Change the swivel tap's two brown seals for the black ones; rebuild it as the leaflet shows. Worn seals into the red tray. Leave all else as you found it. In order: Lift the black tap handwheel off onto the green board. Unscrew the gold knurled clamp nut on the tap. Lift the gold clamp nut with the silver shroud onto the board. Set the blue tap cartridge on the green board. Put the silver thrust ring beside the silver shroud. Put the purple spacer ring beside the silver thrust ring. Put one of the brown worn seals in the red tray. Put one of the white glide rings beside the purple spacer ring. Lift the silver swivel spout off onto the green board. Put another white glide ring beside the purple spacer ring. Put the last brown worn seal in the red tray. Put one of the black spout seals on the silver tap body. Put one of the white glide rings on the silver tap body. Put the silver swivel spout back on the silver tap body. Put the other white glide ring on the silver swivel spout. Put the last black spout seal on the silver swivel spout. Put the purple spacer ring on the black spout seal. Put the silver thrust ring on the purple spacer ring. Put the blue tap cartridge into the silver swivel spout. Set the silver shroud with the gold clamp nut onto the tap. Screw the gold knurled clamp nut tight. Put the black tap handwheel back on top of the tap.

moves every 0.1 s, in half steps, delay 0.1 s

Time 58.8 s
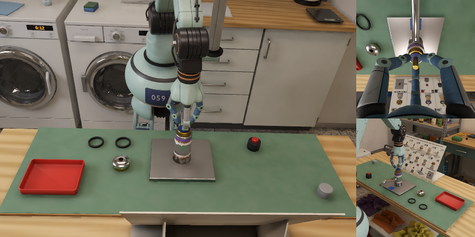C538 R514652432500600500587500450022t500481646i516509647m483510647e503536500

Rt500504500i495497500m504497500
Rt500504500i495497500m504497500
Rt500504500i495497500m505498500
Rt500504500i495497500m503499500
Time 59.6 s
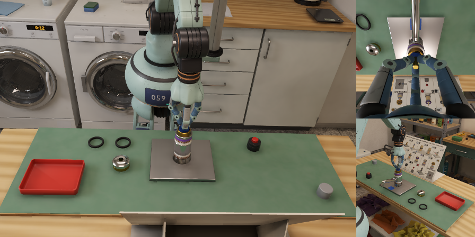C538 R514652432500600500587500450008t500488646i510506647m488507647e503535500

Ri481489488
Rt500513493
Ri481490488
Ri481490487m519490488
Rt500514492
R500498500i480489486m520490487
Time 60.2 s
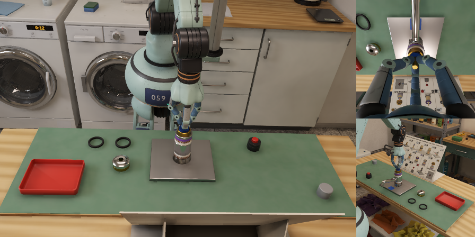C538 R514652432500600500587500450006t500489646i509504647m489505646e503536500

R500492500m520489487
R500480500m521489487
R500460500
R500444500
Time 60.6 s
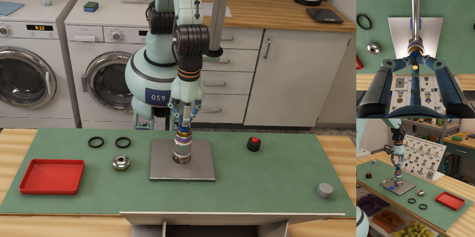C538 R514648432500600500587500450006t500489646i509504647m489505646e503535501

R504444499
R514452496
R539476490
R564500486
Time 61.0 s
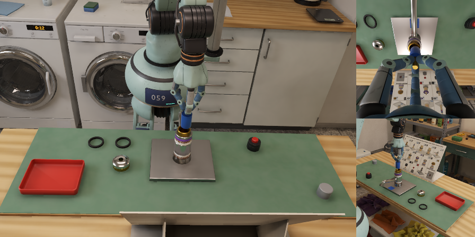C538 R517637431500600500587500450006t500489646i509504647m489505646e502532506

R582524483
R591538480
R592544478
R591546480
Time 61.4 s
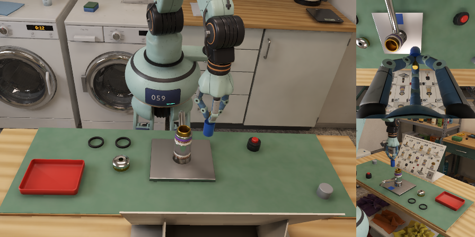C538 R535643427500600500587500450006t500489646i509504647m489505646e509536500

R590546482
R591546480498500499500
R589546479
R589546479
